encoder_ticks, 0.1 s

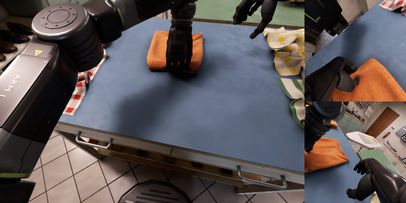R joints 123 45 -101 84 99 -55 10, 638 -202 988, 8 5 -100, 87 49 9, 59, tips 15 10 124, 21 84 125, 3 84 125, -13 85 122, -28 87 109. L joints 107 0 -91 47 111 -107 -130, 567 11 881, 29 1 -96, 96 1 29, 6, tips 16 -40 121, 21 -60 123, 4 -63 124, -13 -62 122, -27 -63 109. Torso joints 171. Base. Head 9 46. Camera 163 10 1238, 55 11 -83, 15 -99 -3
3451,2564,898,3002,3169,1418,2160,59,15,10,124,21,84,125,3,84,125,-13,85,122,-28,87,109,3267,2051,1007,2587,3313,834,574,6,16,-40,121,21,-60,123,4,-63,124,-13,-62,122,-27,-63,109,171,0,0,2048,2146,2568

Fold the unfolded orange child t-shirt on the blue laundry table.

3451,2564,898,3002,3169,1418,2160,59,15,10,124,21,84,125,4,84,125,-13,85,122,-28,87,109,3269,2057,1008,2597,3308,844,576,1,16,-43,121,21,-58,123,4,-62,124,-13,-60,122,-27,-61,109,171,0,0,2048,2144,2568
